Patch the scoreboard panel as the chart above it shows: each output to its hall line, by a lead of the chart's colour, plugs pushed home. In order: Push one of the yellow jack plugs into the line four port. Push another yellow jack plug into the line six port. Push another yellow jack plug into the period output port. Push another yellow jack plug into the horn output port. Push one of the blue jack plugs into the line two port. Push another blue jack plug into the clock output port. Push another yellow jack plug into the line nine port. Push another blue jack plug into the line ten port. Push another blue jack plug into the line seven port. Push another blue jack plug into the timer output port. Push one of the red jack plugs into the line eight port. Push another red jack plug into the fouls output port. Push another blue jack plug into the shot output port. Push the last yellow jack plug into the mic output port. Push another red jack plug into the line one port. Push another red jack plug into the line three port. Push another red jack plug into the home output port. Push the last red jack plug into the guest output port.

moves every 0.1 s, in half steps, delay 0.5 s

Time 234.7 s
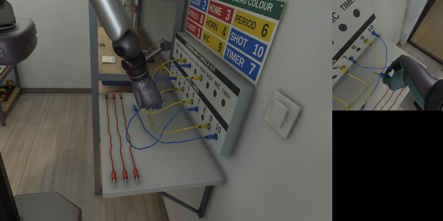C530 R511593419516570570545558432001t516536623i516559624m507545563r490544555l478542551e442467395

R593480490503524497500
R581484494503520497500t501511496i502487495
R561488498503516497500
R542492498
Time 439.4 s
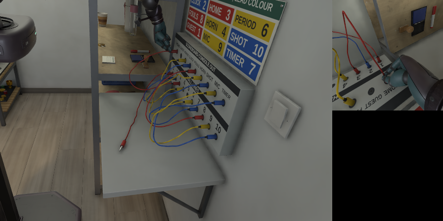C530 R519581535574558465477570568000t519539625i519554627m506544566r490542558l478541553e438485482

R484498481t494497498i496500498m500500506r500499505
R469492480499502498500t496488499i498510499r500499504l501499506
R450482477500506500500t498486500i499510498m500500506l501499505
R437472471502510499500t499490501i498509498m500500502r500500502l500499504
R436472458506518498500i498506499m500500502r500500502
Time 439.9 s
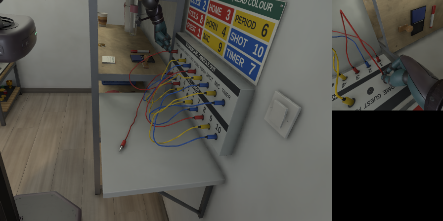C530 R519581535574558466477570568000t520540625i520555627m506544565r490542558l479541553e437485482

R443480443508526499500m500500502r500500502
R454494426510536498500i500499501r500500502l500500501
R459504413512542497500
R464514409512546497500
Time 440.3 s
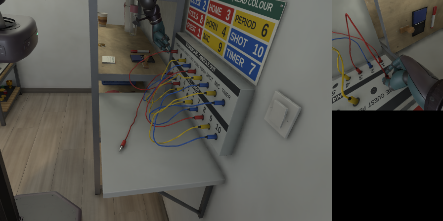C530 R515580532574557464479570568010t515529624i516565625m506544572r490541562l479540558e432478481

R464520407514548497500i500498500r500499501
R466524408513548495500
R466530408512548493500
R469532409512546493500
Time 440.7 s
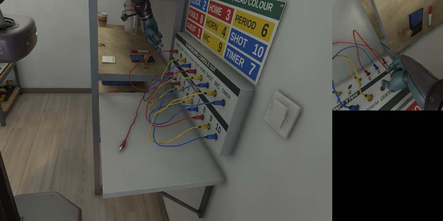C530 R505577522568558456491567574014t515527624i515569625m506544574r490541565l478539559e423470481

R469536409512546491500
R471538408513546490500
R471538408513546489500
R471540410513546489500
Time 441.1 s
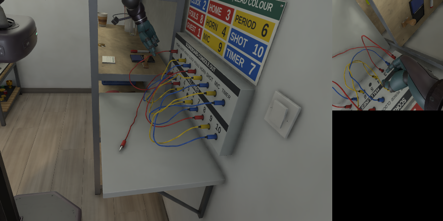C530 R498581507556561443513561578013t515527624i515567626m506544574r490540566l478539560e415467484

R473542410512546487500
R474546411512546487500
R477548413511546485500
R477550413511546485500
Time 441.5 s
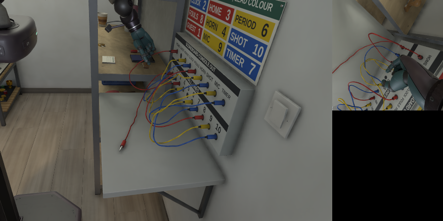C530 R493588492542563435537554576013t515527624i515566626m506544574r490540566l478539560e408471490

R478552412511544483500
R478554412511544483500
R479554414510544481500
R480556416510544481500
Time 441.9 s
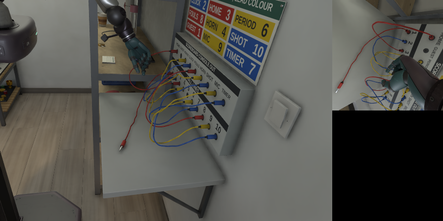C530 R488595477528566430560545566013t515527624i515566626m506544574r490540566l478539560e403480498

R481558417508544482500
R483560419507544480500
R484562420507544480500
R485562422509544479500
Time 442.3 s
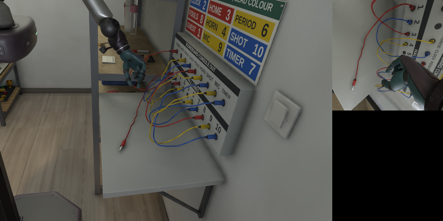C530 R484604462516568428579534550013t515527624i515566626m506544574r490540566l478539560e401493505

R488564425509544479500
R495570433509542479500
R504576445507540480500
R513576461506536483500
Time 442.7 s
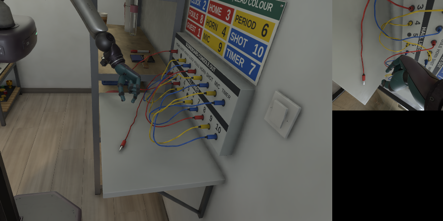C530 R481614449505570429593523529013t515527624i515566626m506544574r490540566l478539560e401510509

R520570473504530483500
R518556486504524488500
R514540492503516490500
R509522496
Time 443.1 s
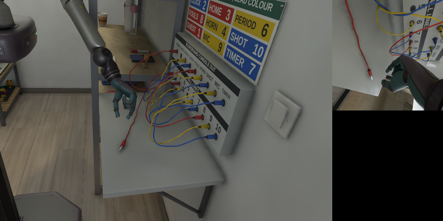C530 R479626437496574433599510505013t515527624i515566626m506544574r490540566l478539560e402528510

hold
hold
hold
hold
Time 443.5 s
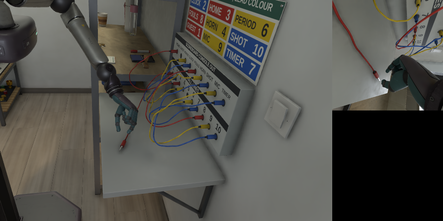C530 R482637433491576436599501488013t515527624i515566626m506544574r490540566l478539560e402542507

hold
hold
Re508494499
Re515482500
hold
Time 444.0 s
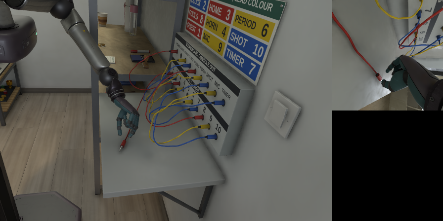C530 R483639433491576436599500486013t515527624i515566626m506544574r490540566l478539560e402544507

Re521482498
Re521482498
hold
Re521480498
hold
Re525478497
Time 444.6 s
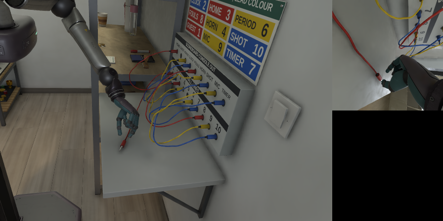C530 R483639433491576436599500486013t515527624i515566626m506544574r490540566l478539560e404542507

R497510493
R498520484
R496532478
R496536478
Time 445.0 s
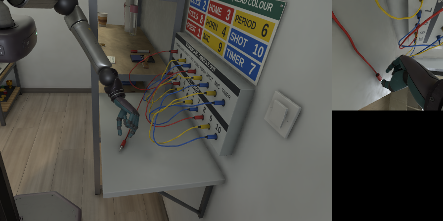C530 R483639433491576436599500486013t515527624i515566626m506544574r490540566l478539560e408539507

R496534484
R498528490
hold
R499508496
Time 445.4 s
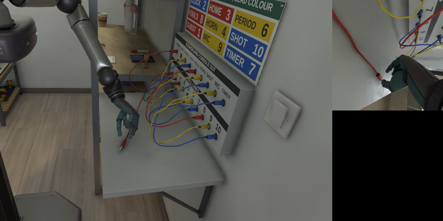C530 R483642432491576436599500486013t515527624i515566626m506544574r490540566l478539560e410540506

R499502496
hold
Rt501500500
hold
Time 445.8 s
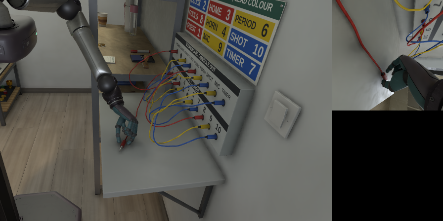C530 R482647429491576436599500486013t515527624i515566626m506544574r490540566l478539560e410545504

Rt501505500i501495500
hold
R499504496t501505500i501494500
Rt501505500i501493500
R497504499i501493500
Rt500505500i501492499
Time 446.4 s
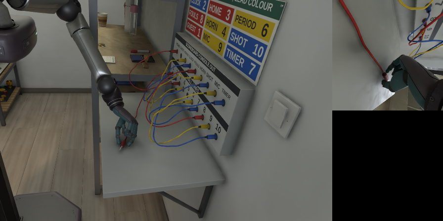C530 R482647429491576436599500486012t514527624i515566626m506544574r490540566l478539560e410545504

Rt500505500i501490499
Rt501509497i503485495m500500499r500500499l501500499
Rt503521492i505474489m500500497r500500497l501500497
Rt504532484i507464480
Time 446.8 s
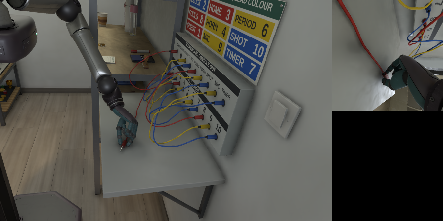C530 R483647429491576436599499486005t515533625i515562627m506544574r490540566l478539560e410546504

Rt504532484i507465481m500500497r500500497l501500497
Rt504533484i507464481m500500497r500500497l500500498
Rm500500497r500500497l500500498
Rm500500497r500500497l500500498
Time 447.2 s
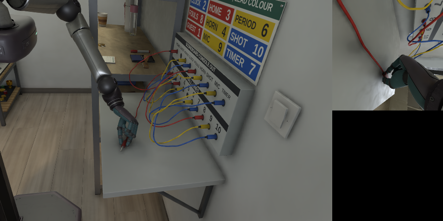C530 R483647429491576436599499486002t515535625i515559627m506544573r490540565l479539559e410546504

Rm500500497r500500497l501501498
hold
R495504498m500500497r500501498l500501498
R495492498
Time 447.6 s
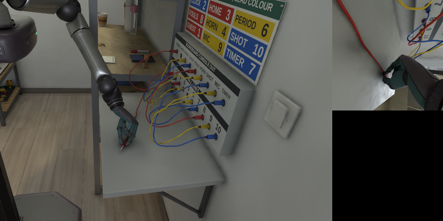C530 R483647429491576436599499486000t515536624i516559626m506544569r490540561l479539555e410546504

R493476498501500504500
R487450501500496504500i507464481m500501498r500501499l500501499
R482424503500492506500t504527488i506469485m500501498
R474406510499484509500t503519493i504477491m500501497r499501498l500501498
R467392519499476513500t502515495i503481493r499501499
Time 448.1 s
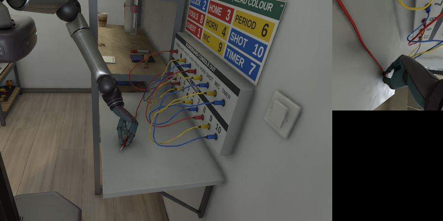C530 R482647429491576436599500486001t515536624i516559626m506544565r490540558l479541552e410545505

R460390535496470517500m500500499l500500499
R456394552495464519500r500502500
R452408570495462519500t502518494i504480493m500499501
R449420584494460522500t502521492i504476491
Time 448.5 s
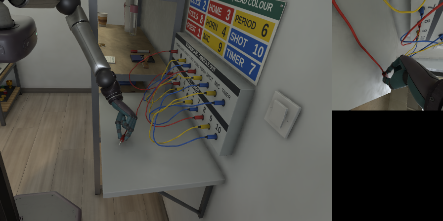C530 R480637430491576436599503490001t515536624i515559626m506546563r490541557l478542551e408536507

R451430594494458522500t503525489i505473488l500500501
R454436602493458520500t504528487i503470485
R462440607495456519500t505528488
R469442609494456517500t504520493i503479492m500501499r500500499
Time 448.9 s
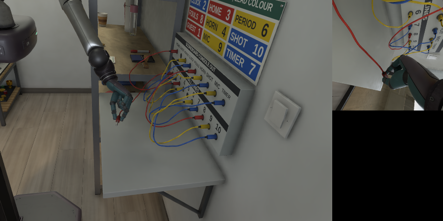C530 R473619438497574433599513509002t515535625i516559626m507545562r490543556l478542550e398517510

R480444609494456517500t504517494i503482493l501500499e492382452
R488446608493456516500
R499448608493456516500m500500501
R505448606494456513500
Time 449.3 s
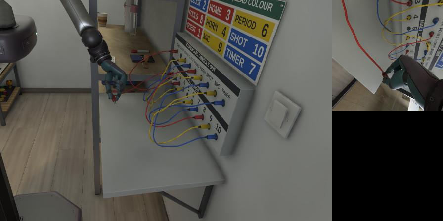C530 R466608455505571430591525532001t514535624i516558626m507545563r490543556l478542551e387496508

R513450604494454513500
R518452602494454511500t500517494l500500501
R524454600494454511500
R528456599495454509500
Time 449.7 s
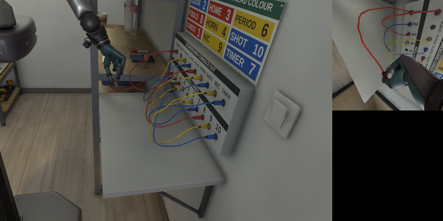C530 R464599474516569430577535553002t517535624i516558626m507546562r490543555l478542550e387478499

R533456595497454508500
R536458591496454506500t500518494i504481493
R541460587496454506500t500522492i504477491
R544462586495452504500t501525490i504474489
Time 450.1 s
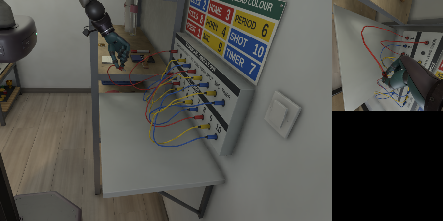C530 R467591492530568433558542569002t517535624i516558626m507546563r490543555l478542551e394467490

R548466578497454503500t503528488i503470486
R554470567497454503500t505531486i503467483
R564478548498458501500t507533484i506465481
R573488527498460501500
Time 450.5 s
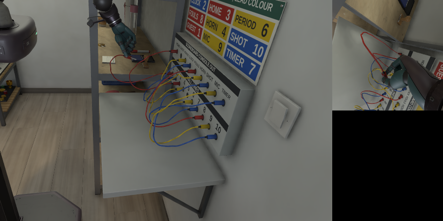C530 R475583510546568442533547582002t515535624i519559627m507546563r490543555l478542551e404462484

R583498504497464499500
R592506488499466498500
R598510477499466498500
R601514471499466498500
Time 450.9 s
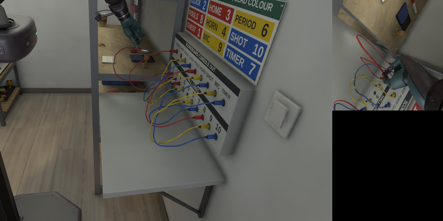C530 R484579521557567453513549586001t514536624i516558627m507546563r490543555l478542551e416462478

R594512472499470498500
R584510474501474497500
R565506479502478499500t506532485i507467483
R545504484502484499500t505524490i505474489m500500499
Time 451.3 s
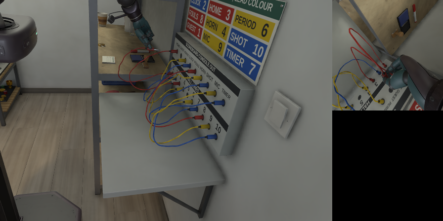C530 R499580522566566464495551586001t514536624i516558627m507546563r490543555l478542551e430465471

R526502490500490500500t503516494i503482493l500500499
hold
Rt500517494
Rl501500501
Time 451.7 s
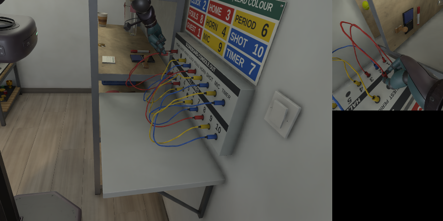C530 R514582518571566475482551584001t516535624i516558626m507546563r490543555l478542551e444471459

hold
hold
R501498497500494504500
R504496500497488510500
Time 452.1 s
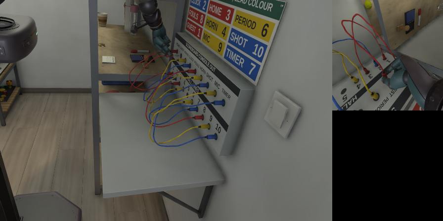C530 R518582517572566478478551583002t518535624i516558626m507546562r490543555l478542550e448473455

R508494499498484511500
R508494499498486511500
R504496499498490507500
Rt499518494i503483494m500500501
hold
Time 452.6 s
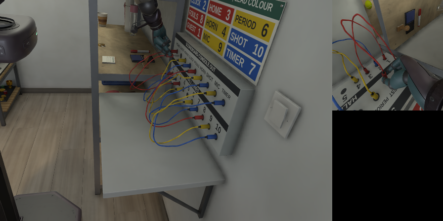C530 R518582518572567479476551583002t518534624i516558626m507546562r490543555l478542551e450474452

hold
hold
R499498496502502499500
R499496496502506499500
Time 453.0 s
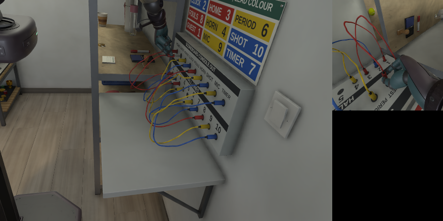C530 R519582518569570484467551580002t517534624i516558626m507546562r490543555l478542551e455478447

hold
hold
hold
hold
